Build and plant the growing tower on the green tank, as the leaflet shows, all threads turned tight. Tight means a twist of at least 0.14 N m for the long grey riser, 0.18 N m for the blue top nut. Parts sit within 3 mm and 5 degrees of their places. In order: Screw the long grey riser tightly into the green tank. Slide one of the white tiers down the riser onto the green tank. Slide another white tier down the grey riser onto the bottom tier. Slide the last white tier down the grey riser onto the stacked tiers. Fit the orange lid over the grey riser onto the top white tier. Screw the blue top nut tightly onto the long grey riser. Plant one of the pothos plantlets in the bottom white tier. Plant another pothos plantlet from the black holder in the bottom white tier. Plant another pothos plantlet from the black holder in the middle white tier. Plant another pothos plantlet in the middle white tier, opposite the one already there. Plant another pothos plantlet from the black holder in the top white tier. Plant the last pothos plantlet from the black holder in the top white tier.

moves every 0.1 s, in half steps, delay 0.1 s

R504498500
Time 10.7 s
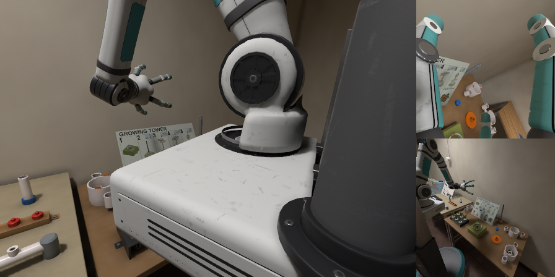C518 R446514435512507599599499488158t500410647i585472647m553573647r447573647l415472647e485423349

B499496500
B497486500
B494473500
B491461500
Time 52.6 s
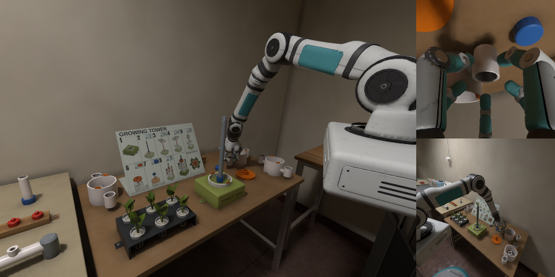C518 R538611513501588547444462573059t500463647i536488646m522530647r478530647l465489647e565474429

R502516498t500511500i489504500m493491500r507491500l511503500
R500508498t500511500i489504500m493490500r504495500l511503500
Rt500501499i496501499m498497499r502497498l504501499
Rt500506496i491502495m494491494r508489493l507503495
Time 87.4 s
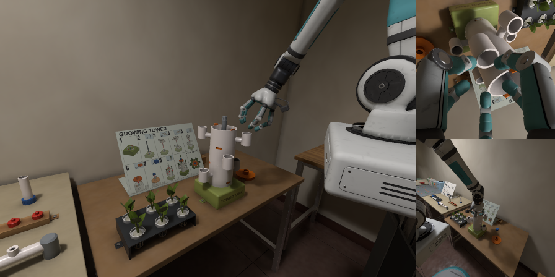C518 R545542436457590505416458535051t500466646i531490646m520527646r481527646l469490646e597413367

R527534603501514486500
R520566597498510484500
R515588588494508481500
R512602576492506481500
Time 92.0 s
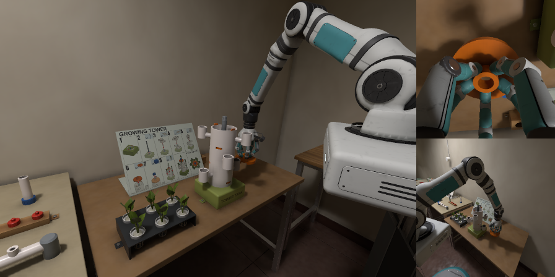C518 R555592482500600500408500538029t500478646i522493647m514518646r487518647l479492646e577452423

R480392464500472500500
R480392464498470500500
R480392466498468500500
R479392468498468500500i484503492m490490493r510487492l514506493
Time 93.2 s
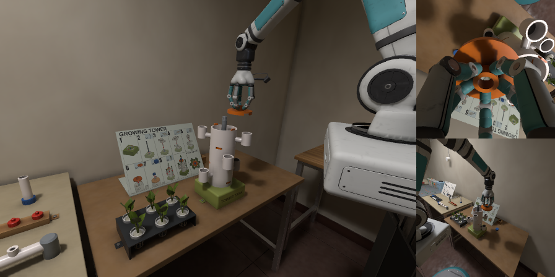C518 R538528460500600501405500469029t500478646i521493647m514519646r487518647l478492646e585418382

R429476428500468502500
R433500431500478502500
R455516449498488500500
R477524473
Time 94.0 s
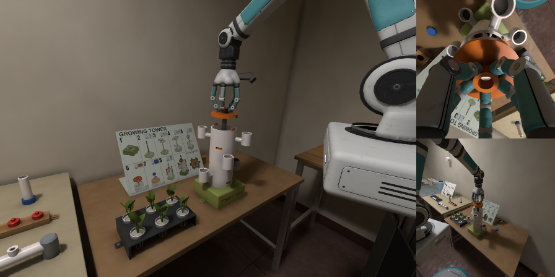C518 R519529441500600500416500445029t500478646i521493647m514519646r487518647l478492646e581417376

hold
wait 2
R504498500
hold
R504500500
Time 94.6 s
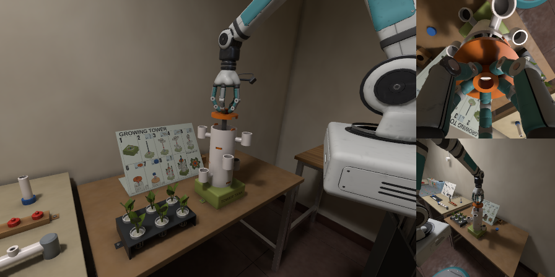C518 R519529441500600500416500445029t500478646i521493647m514519646r487518647l478492646e581418376

hold
Rm489489492r509487492
hold
hold
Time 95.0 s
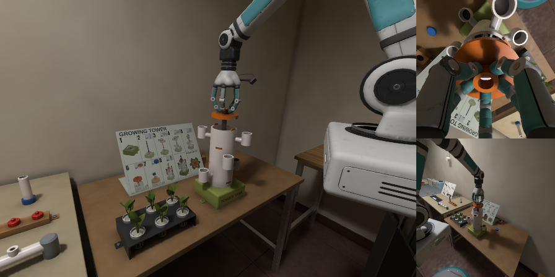C518 R520529441500600500416500445029t500478646i521493647m514519646r487518647l478492646e581418376

R502500500502504500500
R502504500
R502508498502504498500
R504510498502504498500
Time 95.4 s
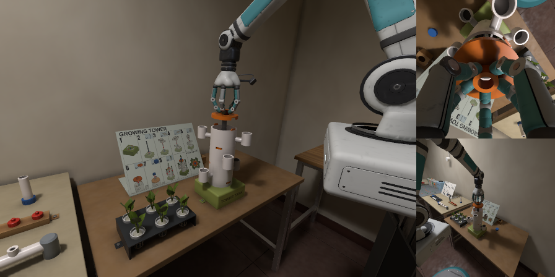C518 R520530441500600501415501447029t500478646i521493647m514519646r486518647l478492646e580418376

R504510500
R504510500
R502510500
R502510498
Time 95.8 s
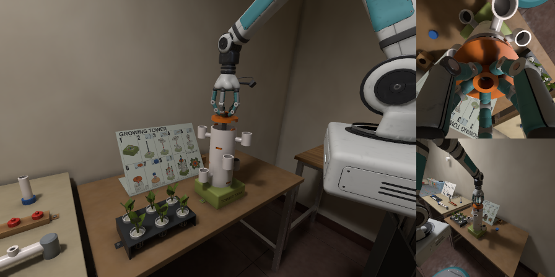C518 R520533441501600502414502448029t500478646i521493647m514519646r486518647l478492646e580418377

R502508498
R502508500
R502508500i484502491r510488492l514507492
R502510500
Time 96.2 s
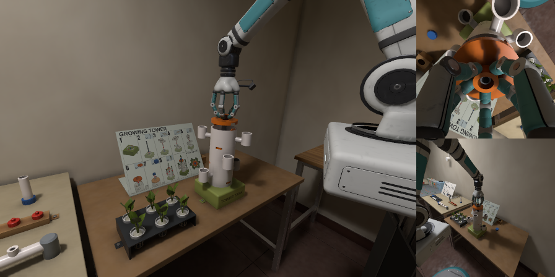C518 R520535441501600502414502448029t500478646i521493647m514519646r486518647l478492646e579419378

R502510500
R502510498
R504508498
R504508500
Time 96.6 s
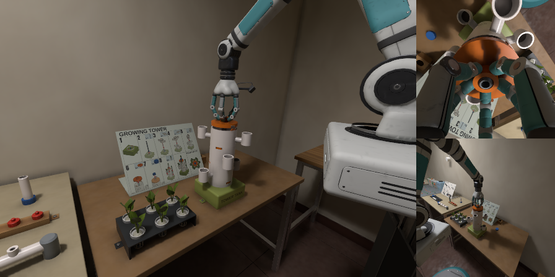C518 R520538441501600502414502448029t500478646i521493646m514519646r487518647l478493646e578419379

R502510500
R502510500
R502508498
hold
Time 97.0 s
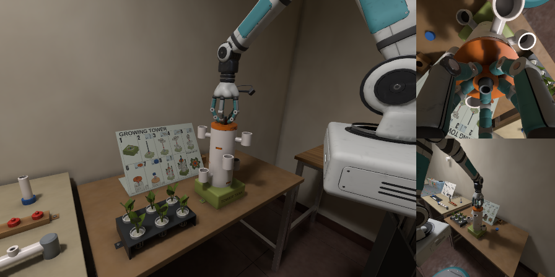C518 R520540442501600502414502448029t500478646i521493646m514519646r487518647l478493646e577420380

hold
R502498500t500508496i487502494m491492494r508490494l511505494
Rt500503499i495501498m497497498r503496498l504502498
R502496500t500499500i501500500m501500500r500501500l499500500
R502494500
R502490500t500499500m500501500r500501500
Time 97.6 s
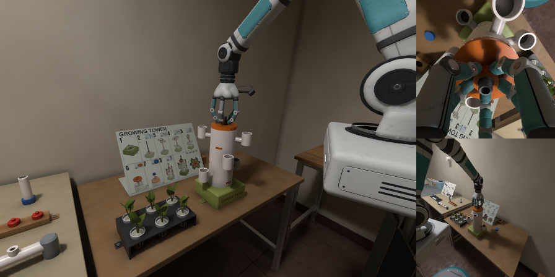C518 R520540441501600502414502448031t500477647i522493647m515519646r486519647l477492647e577420380

R502482500i500499500l499500500
R502464500502500502500t500498500i502499500m501502500r498502500l498499500
R501448506504500504500t500499499i501499499m500501499r499500499l499500499
R499448526505500507500t500496500i504499500m502503500r497503500l496499500
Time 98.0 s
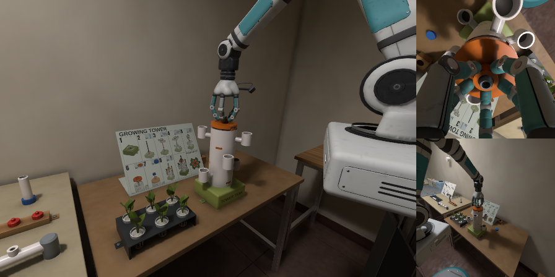C518 R520538442501600502414502448033t500476647i523492647m515520647r486520647l476492647e579419378

R497458550507500507500t500493500i507498500m504506500r496506500l493498500
R492486578508494505500t500491500i508497500m505507500r495508500l492497500
R489512599506488503500t500493500l494498500
R491542606504484500500i504499500m502503500
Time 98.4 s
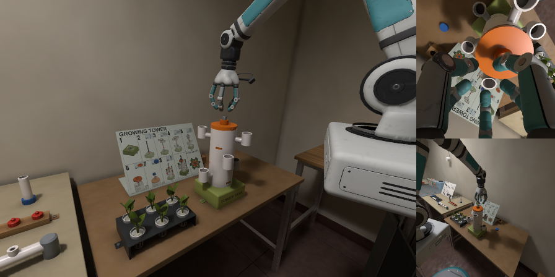C518 R518528452496600507415500447046t500469646i529490646m519525646r482525647l470490646e580419379

R495564602502482498500
R500580595502478498500
R501590587500474498500
R504598577500472496500
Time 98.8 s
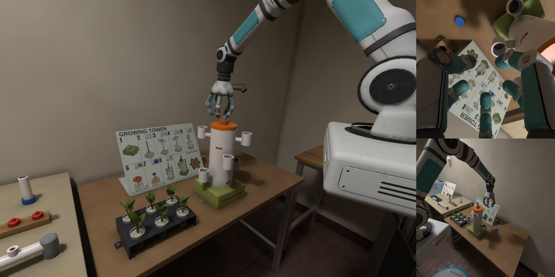C518 R516541474496600507423502436054t500465647i533489646m520528646r479528647l467489646e571430397

R507604569500470496500
R508608561500466498500
R508610557500462498500
R511614551498458496500
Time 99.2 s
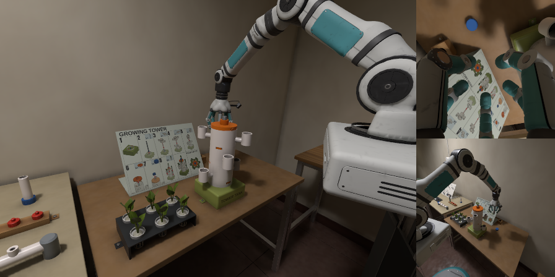C518 R517563490497600505440502420054t500465647i533489646m520528646r479528647l467489646e565447413

R511616547496456496500
R512618541496450496500
R514618536496446498500
R515616530498450500500
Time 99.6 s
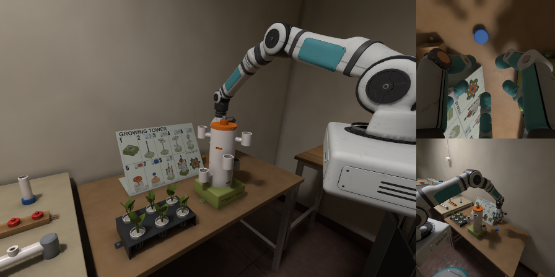C518 R519585500499600502465501406054t500465647i533489646m520528646r479528647l467489646e562470425

R514608524500460500500
R511580511502478500500
R506550503
R502522500
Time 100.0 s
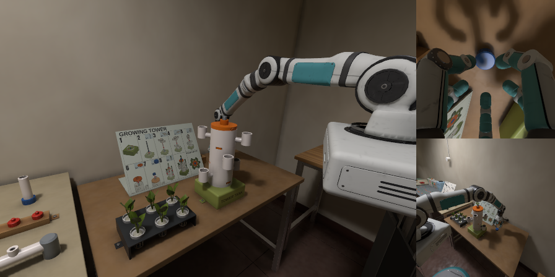C518 R522610506500600499498499400054t500465647i533489646m520528646r479528647l467489646e562492431

R500506498
R500498498500500500500
hold
hold
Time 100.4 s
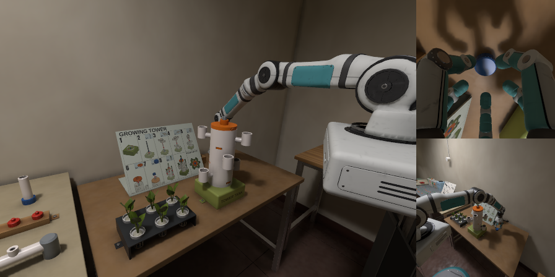C518 R522614507500600500499500400054t500465647i533489646m520528646r479529647l467489646e562495431

hold
hold
R500496496
hold
hold
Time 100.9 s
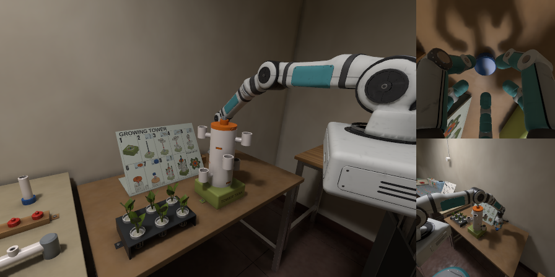C518 R522614507500600500499500400054t500465647i533489646m520528646r479529647l467489646e562495431

R500498496
hold
R500498498
R500504498
R498516498502498502500
R498528498
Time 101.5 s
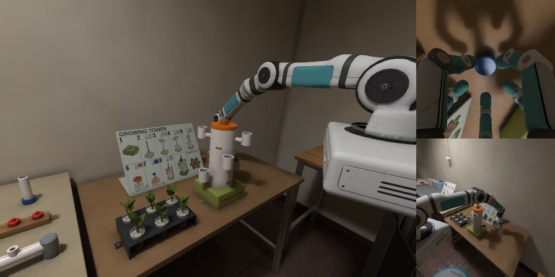C518 R522615506500600500499500400054t500465647i533489646m520528646r479528647l467489646e562495431

R500538498
R500538498
R500526498
R500514498t500503500i497501500m499498500r502497500l503501500
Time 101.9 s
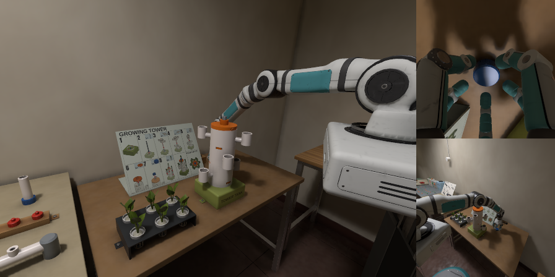C518 R522623506499600500500500400054t500465647i533489646m520528646r479529647l467489646e561502431

R502510498t500507500i494502500m497495500r504494500l506502500
R502506498t500510500i491503500m495493500r506492500l509503500
Rt500511500i490503500m493491500r507491500l511504500
Rt500510500i489503500m493491500r507491500l511504500
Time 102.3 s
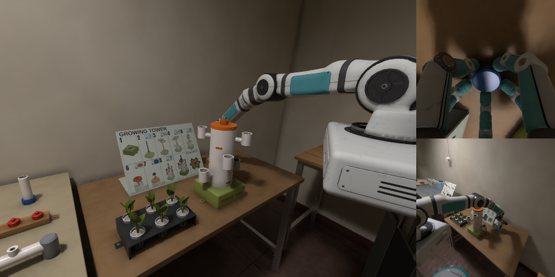C518 R522625506499600500500500400040t500473647i527491647m517523646r484523647l473491647e562505431

Rt500500499i500499500m500501500r500499500l505502500
Rt500504498i496501498m497496498r504495497l504501498
R500496496t500508495i490503494m493491494r507490493l509503494
R500488498t500513495i483505492m490486492r510486492l514505492
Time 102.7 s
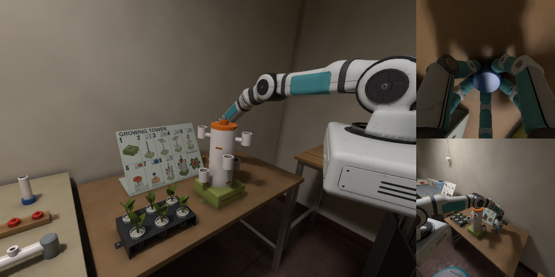C518 R522625506499600500500500400036t500475647i525492647m516522647r485521648l477492647e562505431

R500472498t500511495i485505493m491488493r509488493l512504493
R500454496l511504494
R495428487500498500500i486504493
R491404475500496500500m491488493r510488493l512504494
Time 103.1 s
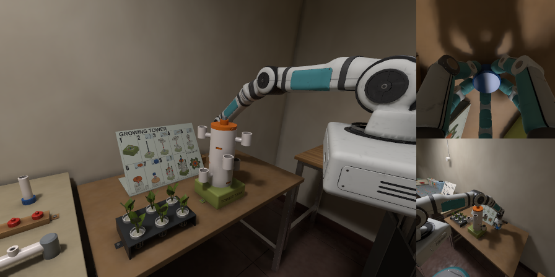C518 R521618506499600501500501400035t500476647i525493647m516521647r485520647l478493646e561499431

R486388464500494500500t500511495i484504492m491487492r510488492
R485382456500492500500m490486492r511487492l513505493
R485380454498490500500
R485378452498490498500
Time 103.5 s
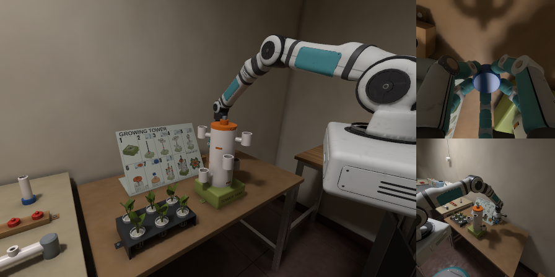C518 R518595498499600501505501400034t500476647i524492647m516521646r485520647l478493646e561475427

R483380448498488498500
R482382446500488500500
R484386444500488500500
R484386440498486500500
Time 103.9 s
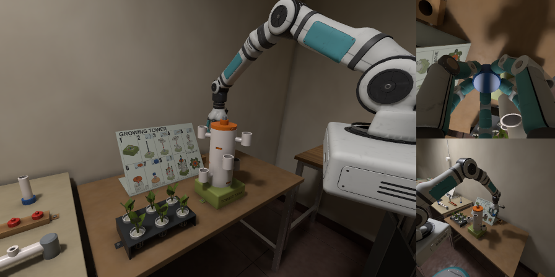C518 R515569488499600502513502401034t500476647i524492647m516521646r485520647l478493646e562454416

R487388436498484500500
R487392430498484500500
R492396425498482500500
R495400419498480500500
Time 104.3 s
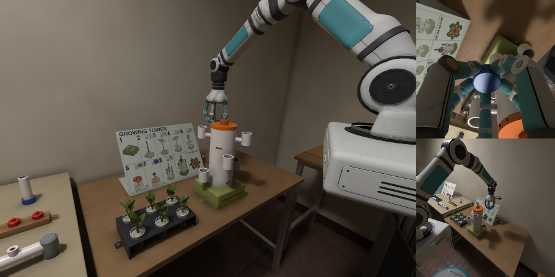C518 R512546473499600501525501403034t500476647i524492647m516521646r485520647l478493646e566437403

R503408412498476500500
R512418403498472500500
R522436402498474498500r512488492
R536458409500480498500
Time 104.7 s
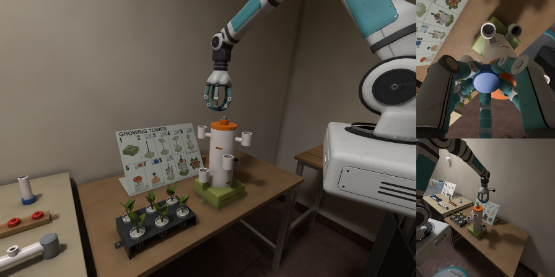C518 R513527454499600501542501409034t500476647i524492647m516521646r485520647l478493646e574423386

R535484431498488500500
R524506462
R511524487498498500500
R504534496
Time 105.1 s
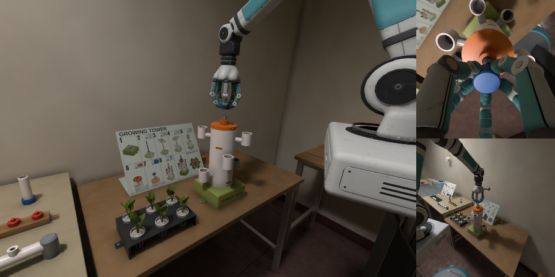C518 R519525441499600500549501413034t500476647i524492647m516521646r486520647l478493646e582417375

R502530498
R502512500
hold
hold
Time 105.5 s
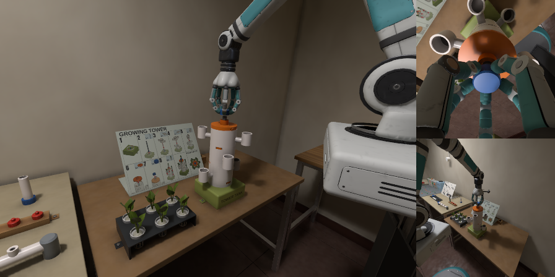C518 R519530441499600500549500413034t500476647i524492647m516521646r486520647l478493646e580418376

hold
hold
R502500500
R504500500
hold
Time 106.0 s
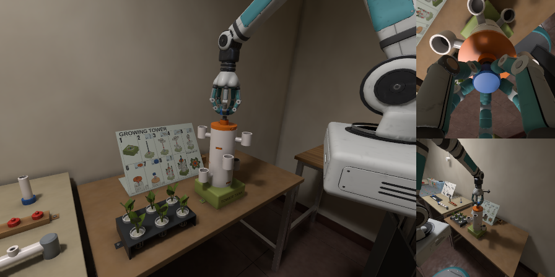C518 R519530441499600500549500413034t500476647i524492647m516521646r486520647l478493646e580418376

hold
R502498500
Rr512488492l513504494
hold
R504502500
R504504500
R504506500
